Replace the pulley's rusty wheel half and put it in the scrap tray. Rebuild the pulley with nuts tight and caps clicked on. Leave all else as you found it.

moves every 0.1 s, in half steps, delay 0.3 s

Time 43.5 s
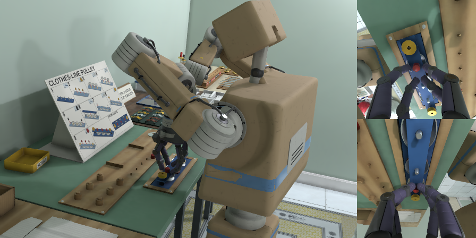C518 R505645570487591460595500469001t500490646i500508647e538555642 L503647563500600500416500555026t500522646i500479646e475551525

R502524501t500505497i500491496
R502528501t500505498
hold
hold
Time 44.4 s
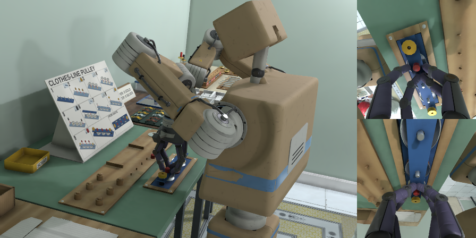C518 R505647570486590459595501469000t500493645i500505646e537557642 L503647563500600500416500555024t500521646i500480646e475551525

Lt500495498i500508497
Lt500486493i500524490
Lt500477487i500536481
Lt500474486i500539478
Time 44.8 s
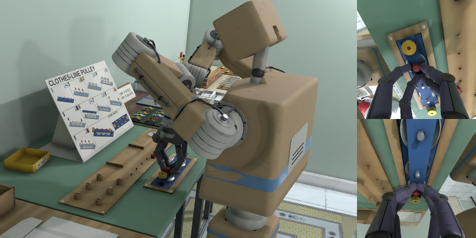C518 R505647570486590459595501469000t500493645i500505646e537557642 L503647563500600500416500555018t500515647i500480647e475551524

Lt500473485i500541477
hold
hold
L501498498t500471483i500542474
L501496498i500543474
L501494498
L501490498
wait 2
Lt500473484i500537476
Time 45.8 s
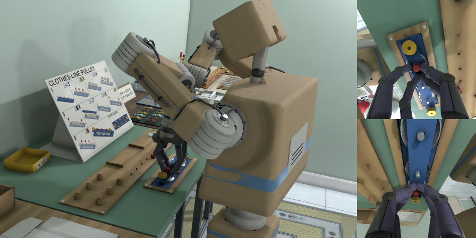C518 R505647570486590459595501469000t500493645i500506646e537557642 L503647563500600500416500554018t500515646i500481647e475551524

hold
Lt500472483i500538475
L503494499t500471482i500540473
L503492499t500470482
hold
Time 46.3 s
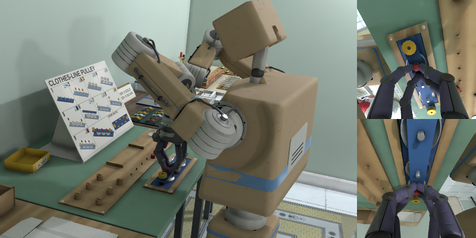C518 R505647570486590459595501469000t500493645i500505646e537557642 L503646563500600500416500555009t500512645i500486646e475551524

hold
L501502498
hold
R504524500t500503499i500492498 Lt500474485i500538476
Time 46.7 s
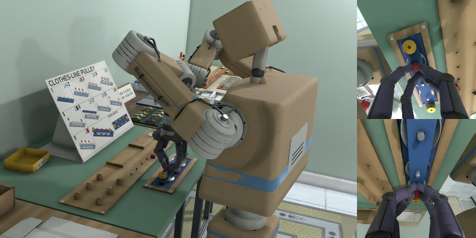C518 R505647570486590459595501469000t500493645i500505646e537557642 L503645563500600500416500555008t500511644i500486646e475550524

R506514501t500498500i500499499 Lt500479489i500531483
R506500501t500487501i500512501 L501500498t500485493i500522489
R505476504503502497500t500481501i500520501 L501494498t500489495i500517493
R506456507504506500500t500482501i500519501 L498488499t500491497i500513495
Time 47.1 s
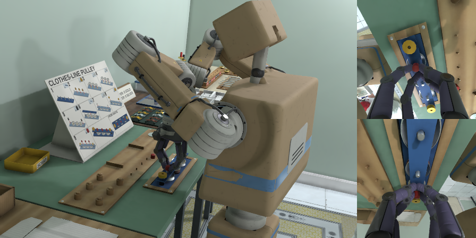C518 R505647570486590459595501469000t500493645i500505646e537557642 L503645563500600500416500555009t500511644i500486646e475550524

R511462520508514497500t500491500 L481482503t500493497i500511496
R513480531511522494500 L457482508t500494498i500509497
R514492539515526491500e518466493 L428492515t500494498i500507498
R517498542517528492500 L410504518t500495498i500507498
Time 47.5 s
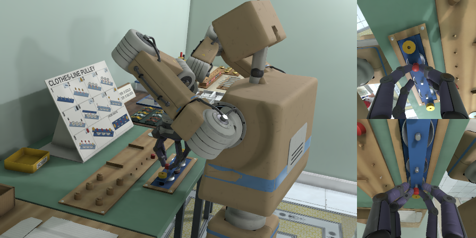C518 R506640572486591462594501465032t500474646i500523647e539553642 L502643563500600500416500555010t500512645i500485646e475549523

R518502545517530490500 L415518516i500506498e486512492
R518502545517530490500 L434532513t500496498i500506498e490518502
R518502545516530487500 L462546508e489528511
R516502544514530487500 L488552502i500506498e490530513
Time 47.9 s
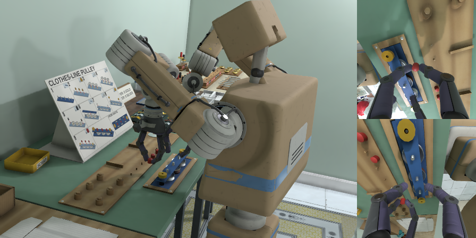C518 R509639581485596475585500447036t500473646i500526647e543546641 L486641566501600500416501555011t500512645i500485647e472549519

R515502546514530487500 L500542500i500505498
R516502544514528487500 L501524498t500496499
R517504542513528486500 L503510499
R516506539510526487500
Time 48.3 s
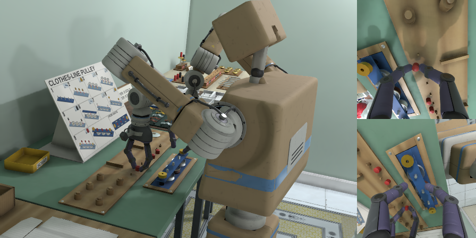C518 R512639592490599489571500429036t500473646i500526647e545542640 L478651568500600499416501555012t500513645i500484647e470554520

R510508528508518491500
R506510516505510493500
hold
hold
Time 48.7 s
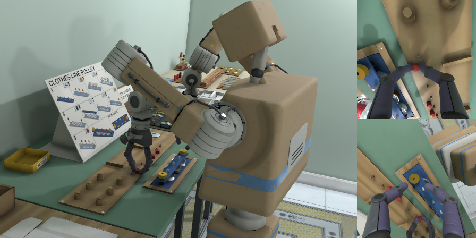C518 R516639601498600498555500417036t500473646i500526647e546541640 L479652568500600500416500555012t500512645i500484646e469556521

R500502500
hold
Lt500497499i500503500
Lt500499500i500501500
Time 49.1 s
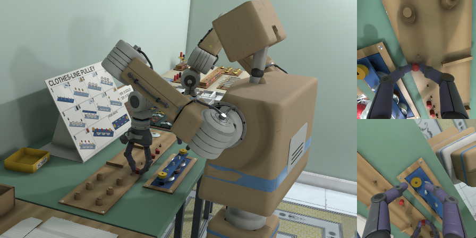C518 R516640602500600500553500415036t500473646i500526647e546542640 L478652568500600500416500555012t500512645i500484646e469556521

Lt500501500i500499500
L503506499500498500500t500503500i500497500
L503502499t500506500i500495500
L503486499t500515501i500487501
L503464499t500516501i500486501
L503444497500502500500t500508500i500494500
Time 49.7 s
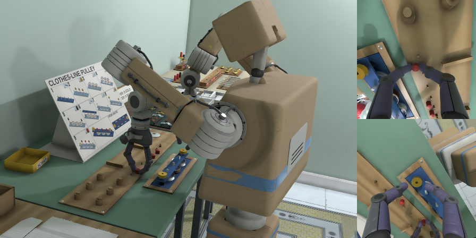C518 R516640602500600500553500415036t500473646i500526647e545542640 L478652568500600500416500554014t500514645i500483646e469556521

L504438495500506500500t500501500
L513456490500516500500i500502500
L520480484500528500500
L526494481500534500500
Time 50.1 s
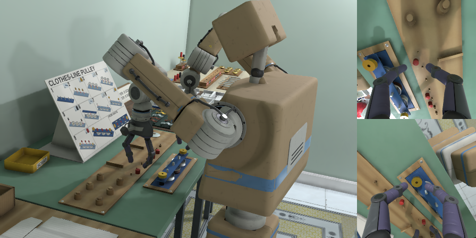C518 R516640602500600500553500415036t500473646i500526647e546542640 L479643568500600500417500555040t500528646i500472647e470552519

L526500479500536500500
L528502479500538500500
L528502479500540500500
L526502479498538499500e508484492
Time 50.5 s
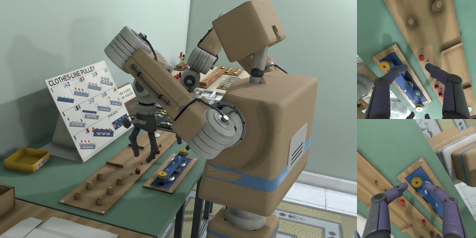C518 R516640602500600500553500415036t500473646i500526647e546542640 L483639565500600500430500571037t500527646i500473647e472547515

L527502477498538499500
L528502479500538500500
L528502479500538500500
L528502479500538500500
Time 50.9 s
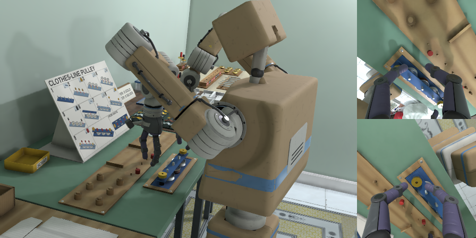C518 R516640602500600500553500415036t500473646i500526647e546542640 L488639560500600500453500588037t500527646i500473647e473544514

L528502479500538500500
L526502479500538500500
L526502479498536499500
L520506483498528499500
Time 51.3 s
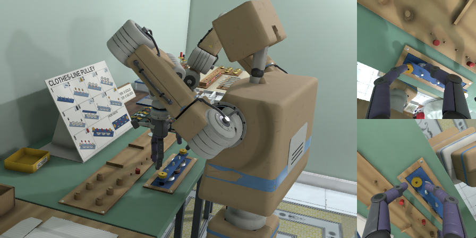C518 R516640602500600500553500415036t500473646i500526647e545542640 L494639556500600500480500598037t500527646i500473647e474542512

L515510489500518500500
L509508495501508498500
hold
L501502498500500500500
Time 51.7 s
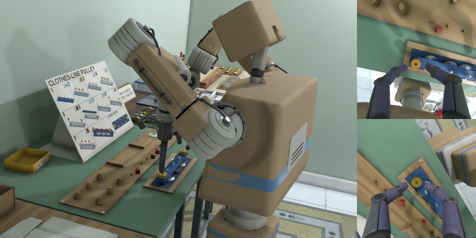C518 R516640602500600500553500415036t500473646i500526647e545542640 L499639552500600500504500600037t500527646i500473647e474541512

hold
R503502499 L503504499
R503506499 L503508499
R503514499 L501514498
R503522499 L501522498
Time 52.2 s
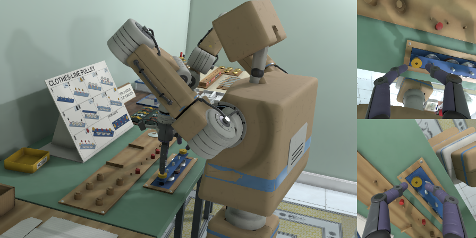C518 R516640602500600500553500415036t500473646i500526647e545542640 L499640552500600500506500600037t500527646i500473647e474542512

R501526498 L503528499
R501524498 L503524499
R501518498 L503518499
hold
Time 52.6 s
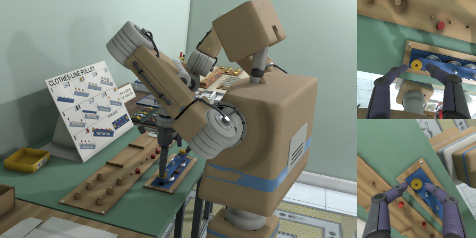C518 R516643602500600500553500415036t500473646i500526647e544544640 L499643552500600500506500600037t500527646i500473647e473544513

hold
R503502499
L500502500
Rt500505500i500494500 Lt500495500i500505500
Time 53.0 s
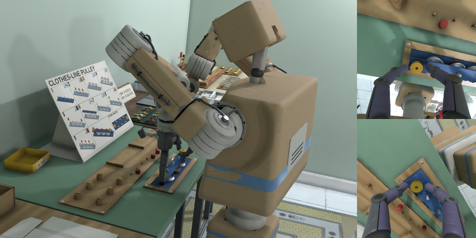C518 R516646602500600500553500415036t500473646i500526647e542546640 L499646552500600500506500600037t500527646i500473647e472546515

hold
Rt500505500i500494500 Lt500495500i500505500
Rt500505500i500494500 Lt500495500i500505500
Rt500505500i500494500 Lt500495500i500505500
Rt500508497i500487495 Lt500498500i500505500
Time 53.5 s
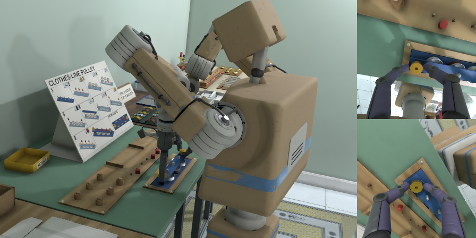C518 R516646602500600500553500415027t500477646i500521647e542546640 L499646552500600500506500600029t500523646i500477647e472546515

Rt500524489i500465481 Lt500492497i500512496
Rt500537477i500449461 Lt500476488i500534482
Rt500539474i500447456 Lt500463477i500549463
Rt500539474 Lt500460473i500553457
